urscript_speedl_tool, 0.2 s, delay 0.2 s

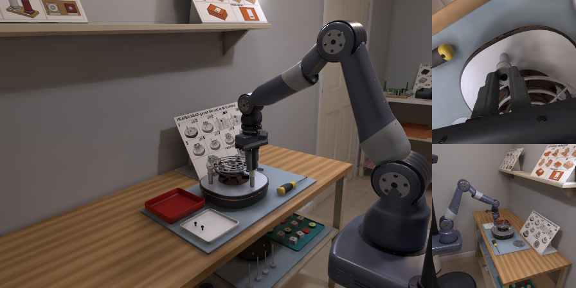R 106 419 1006, 0 100 1, -83 1 -56, 15. Base. Camera 571, -2 31 95, 100 5 0

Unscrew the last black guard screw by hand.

speedl(in_tool([0.000, 0.002, 0.001, -0.03, -0.02, 2.21]), a=5)
rq_move(220)
set_base([0.000, 0.000, 0.00])
